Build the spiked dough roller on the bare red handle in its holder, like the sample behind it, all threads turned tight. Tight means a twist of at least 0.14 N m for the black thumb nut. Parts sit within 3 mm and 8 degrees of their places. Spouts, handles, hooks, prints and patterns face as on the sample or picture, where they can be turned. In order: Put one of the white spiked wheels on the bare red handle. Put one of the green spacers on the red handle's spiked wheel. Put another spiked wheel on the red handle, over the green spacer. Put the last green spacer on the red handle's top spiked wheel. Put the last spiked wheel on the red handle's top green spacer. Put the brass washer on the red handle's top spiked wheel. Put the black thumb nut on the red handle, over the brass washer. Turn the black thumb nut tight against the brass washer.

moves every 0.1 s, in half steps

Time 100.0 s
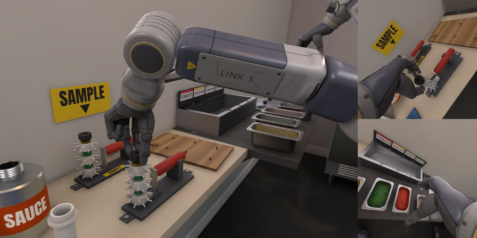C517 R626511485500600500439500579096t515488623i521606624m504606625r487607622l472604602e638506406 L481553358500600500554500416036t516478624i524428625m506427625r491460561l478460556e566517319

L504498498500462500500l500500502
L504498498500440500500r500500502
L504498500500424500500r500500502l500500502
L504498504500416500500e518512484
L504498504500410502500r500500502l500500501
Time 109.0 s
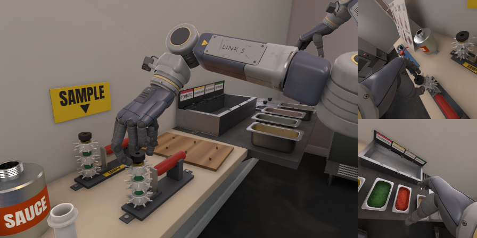C517 R626511485500600500439500579096t515488623i521606624m504606625r487607622l472604602e638506406 L481554358500600500569500572038t515480624i523426626m506427626r490460566l479461560e562515326

L502498500500422500500t500495500i500507500m500506500
L502496500500440500500t500495500i500507500m500506500
L504496500500462500500t500496500i500505500m500506500
L504498500500484500500t500496500
L504498500500506500500t500500499i500503499m500502499
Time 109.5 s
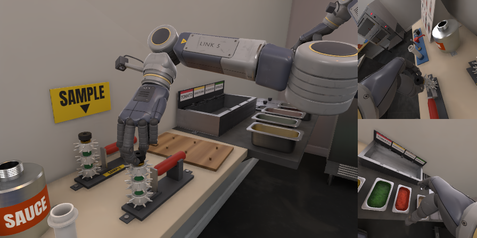C517 R626511485500600500439500579096t515488623i521606624m504606625r487607622l472604602e638506406 L480553358500600500537500593025t515473625i524434626m506433626r490460566l479461560e556511340

L504498502500524500500t500495499i500505499m500504498r500500499l500500499
L504500500500546500500t501487496i499508497m500507496r500500497l500500497e515506454
L504498500500566500500t501484496i499510497m500509497l501500497
L506498500500586500500t500488497i499508498m500507498r500500497
L506498500502600500500t500488497r500500497l501499498e546518417
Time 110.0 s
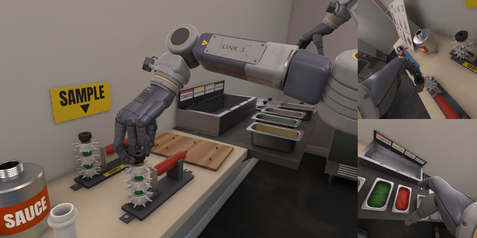C517 R626511485500600500439500579096t515488623i521606624m504606625r487607622l472604602e638505406 L481554358501600499582500557021t516472624i524436625m506434625r490460563l479461557e562514325

L506498500502604500500t500487497m499507498l501500498
L504498500500604500500t500485496i498509497m499509497r500500497l500500498
L504498500500598500500t500483495i498510497r500500497l500500498e533506457
L504498500502592500500l500500498
L502498498502588500500r499499497l500499498
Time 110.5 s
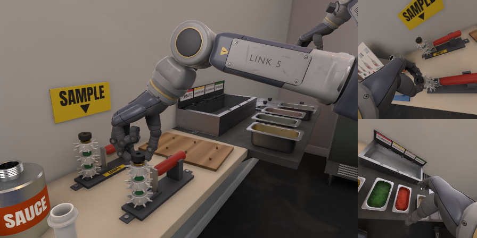C517 R626511485500600500439500579096t515488623i521606624m504606625r487607622l472604602e638506406 L481554358501600499595499470021t516472624i523436625m506435625r491460559l479460553e572517311

L502498498502588500500l500499498e494506510
L502498498502586502500
L502498498500578502500
L504498498500566502500t500490497i499506498m500505498r500499499
L504496498500540500500t500498500i500501500m500501500r500499500
